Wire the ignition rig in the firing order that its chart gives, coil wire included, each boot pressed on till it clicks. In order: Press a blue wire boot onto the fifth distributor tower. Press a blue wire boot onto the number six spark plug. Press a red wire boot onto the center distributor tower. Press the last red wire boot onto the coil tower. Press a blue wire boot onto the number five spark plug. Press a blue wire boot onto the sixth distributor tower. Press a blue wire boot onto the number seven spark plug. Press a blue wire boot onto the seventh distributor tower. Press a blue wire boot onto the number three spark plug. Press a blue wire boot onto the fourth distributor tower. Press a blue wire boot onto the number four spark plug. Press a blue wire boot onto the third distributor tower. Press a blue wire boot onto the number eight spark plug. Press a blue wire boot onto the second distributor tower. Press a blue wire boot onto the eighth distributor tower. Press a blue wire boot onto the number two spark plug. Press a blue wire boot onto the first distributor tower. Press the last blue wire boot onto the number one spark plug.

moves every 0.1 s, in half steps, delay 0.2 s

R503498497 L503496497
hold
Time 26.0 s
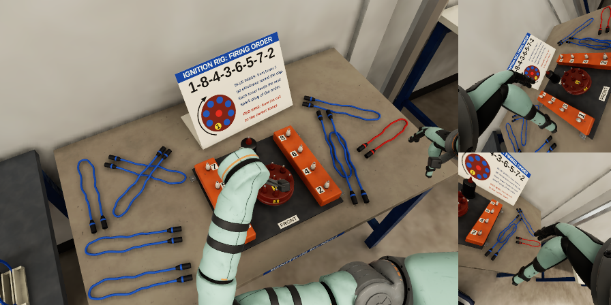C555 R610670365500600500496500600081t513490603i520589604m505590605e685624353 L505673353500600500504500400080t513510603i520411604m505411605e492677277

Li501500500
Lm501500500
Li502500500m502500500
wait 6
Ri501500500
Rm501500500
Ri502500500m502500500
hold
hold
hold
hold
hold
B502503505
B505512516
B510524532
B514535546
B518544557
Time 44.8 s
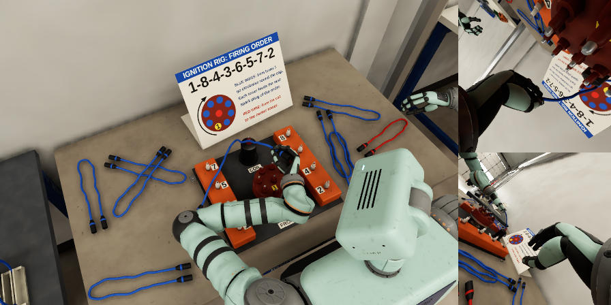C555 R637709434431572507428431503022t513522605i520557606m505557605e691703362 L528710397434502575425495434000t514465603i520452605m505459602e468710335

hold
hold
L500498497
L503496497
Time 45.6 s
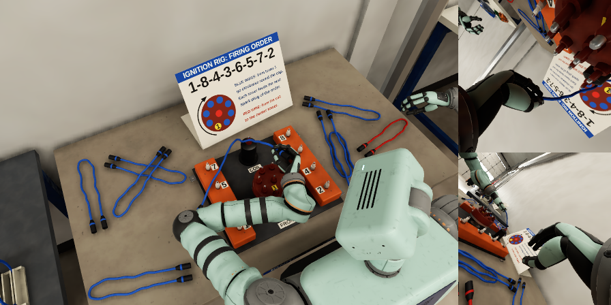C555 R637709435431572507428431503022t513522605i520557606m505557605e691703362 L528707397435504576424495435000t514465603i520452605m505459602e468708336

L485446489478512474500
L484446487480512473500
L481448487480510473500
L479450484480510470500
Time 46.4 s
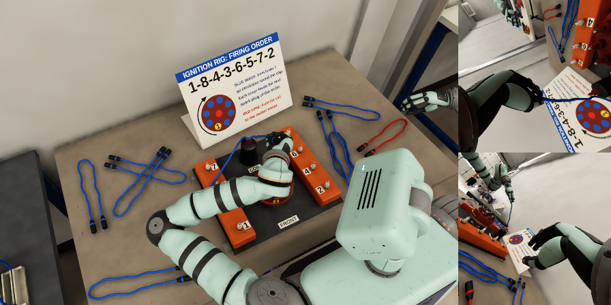C555 R637709434431572507428431503022t513522605i520557606m505557605e691703362 L521688392460551576415510448000t514465603i520453605m505459602e454691325

L467466473486508468500
L464470470485508466500
L460472468485508466500
L458478465487506466500
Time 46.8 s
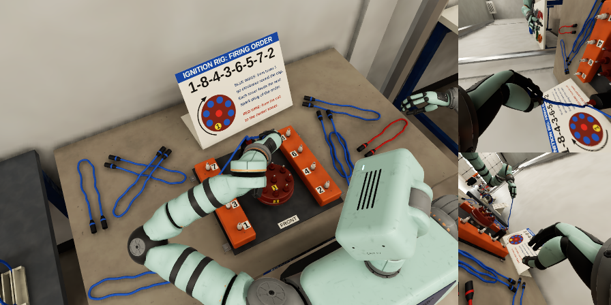C555 R637709434431572507428431503022t513522605i520557606m505557605e691703362 L515681386480568571416525452000t513464603i520453605m505459602e447689313

L454484460489504465500t502486494
L450492459489502465500
L447500456490498464500e486536418
L443508451490496464500e492542413
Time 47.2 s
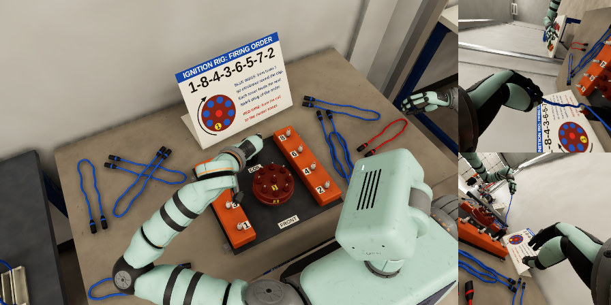C555 R637709434431572507428431503022t513522605i520557606m505557605e691703362 L506678378502576565423542452000t513462603i520453605m505459602e441691297

L438518448490494466500m500502499e499546409
L437528446489490468500e507552405
L434538446490484469500e517558405
L431548446488480473500e527562407
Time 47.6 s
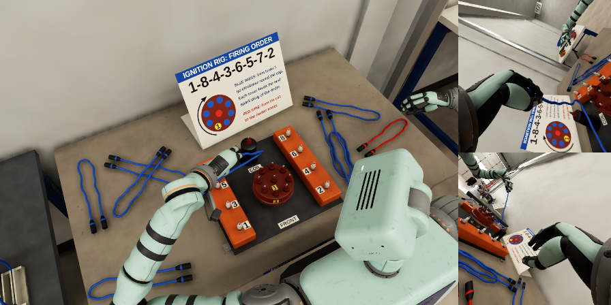C555 R637709434431572507428431503022t513522605i520557606m505557605e691703362 L494681366520578560440558445000t513462602i520453605m505459602e441702276

L431558449486478478500e533558412
L433564452486476483500e537552419
L434570456484476487500
L434572462483474489500
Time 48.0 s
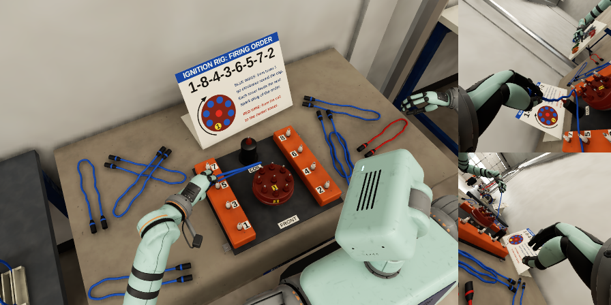C555 R637709434431572507428431502022t513522605i520557606m505557605e691703362 L479693355525578557460562432000t513461602i520454604m505459602e448715257

L435576466479472491500
L439578470478472495500
L443578475476474499500
L445578478474474501500
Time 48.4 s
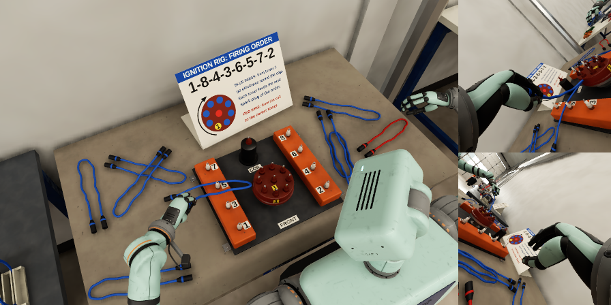C555 R637709434431572507428431502022t513522605i520557606m505557605e691703362 L465710348520584551480554418000t513461602i520454604m505459602e456720244

L446578483473476502500
L447578487474476503500e505498493
L450578493473476505500e498498501
L455576496471478506500e489490509
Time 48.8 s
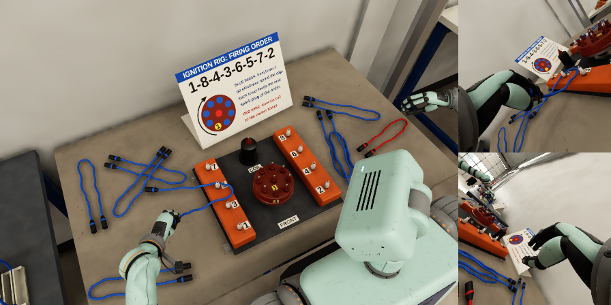C555 R637709434431572507428431502022t513522605i520557606m505557605e691703362 L453728344512592537496537407000t513461602i520454604m505459602e459720239

L457576499470480507500e483488517
L460576502470482507500e482492525
L467572504475484508500
L477564504480488507500
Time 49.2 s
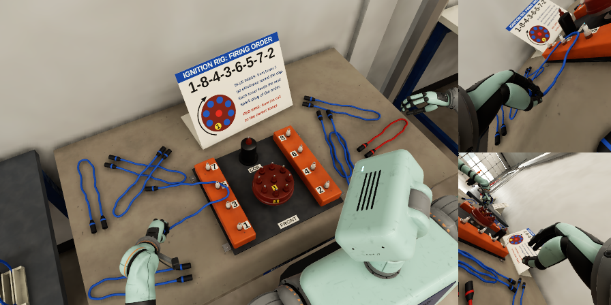C555 R637709434431572507428431503022t513522605i520557606m505557605e690703362 L443746344504599516509516402000t513461602i520454604m505459602e456718243

L489536499
L496506498
L500494497
hold
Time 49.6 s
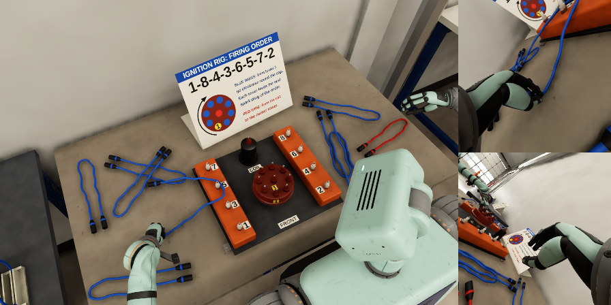C555 R637709434431572507428431503022t513522605i520557606m505557605e691703362 L440755344501600507514507401000t514461602i521454604m505459602e455719246

L500498497500498500500
L499498498
hold
hold
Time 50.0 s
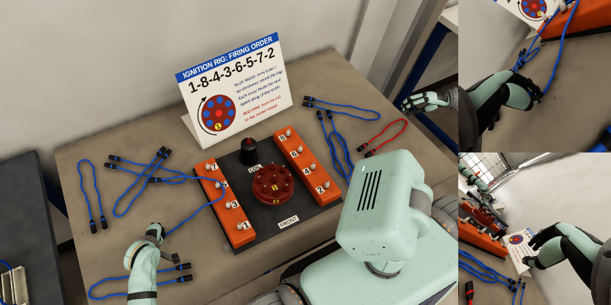C555 R637709434431572507428431503022t513522605i520557606m505557605e691703362 L440754344501600507515507401000t514461602i521454604m505459602e455719246

Lt503490496i498503499m500501500
Lt517484493i501482503m501493504
Lt530475485i505452497m502460509
Lt533469476i506435481m500433498
Lt521469470i500446476m499429480
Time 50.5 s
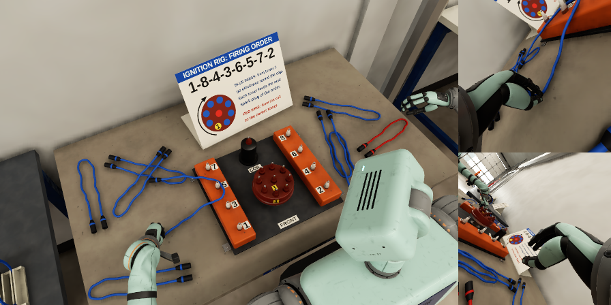C555 R637709434431572507428431502022t513522605i520557606m505557605e691703362 L440754344501600507515507401000t523454600i522445607m505453606e455719246

Lt509474471i498467478m498453476
Lt499483481i495485486m499477481
Lt497493492i497496497m501494495
Lt497502504i498506506m501519513
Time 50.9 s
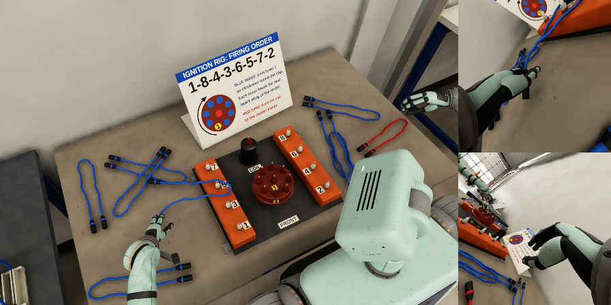C555 R637709434431572507428431502022t513522605i520557606m505557605e690703362 L439754344501600507515507401026t553418567i526383585m502376591e455719246

Lt494510512i499515513m502568515
Lt487515515i500520515m502591482
Lt480516511i500515509m502572452
hold
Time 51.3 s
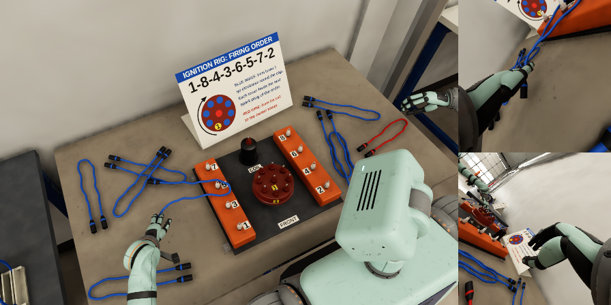C555 R637709434431572507428431502022t513522605i520557606m505557605e690703362 L440754344501600507515507401004t546420571i525393594m503414606e454719246

Lt491505501i499507503
Lt497502500m500499493
Lt499502501
Lm500500499
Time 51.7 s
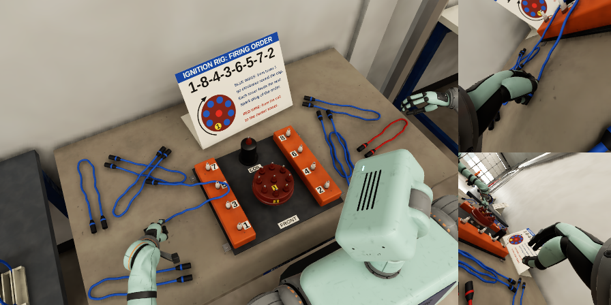C555 R637709434431572507428431502022t513522605i520557606m505557605e691703362 L440754344501600507515507401000t528433579i524406601m504467555e455719246

Lt501509509i499501501m500501504
Lt497525521i498503502m500499523
Lt491554526i497503502m500475545
Lt488560518i497506503m501455545
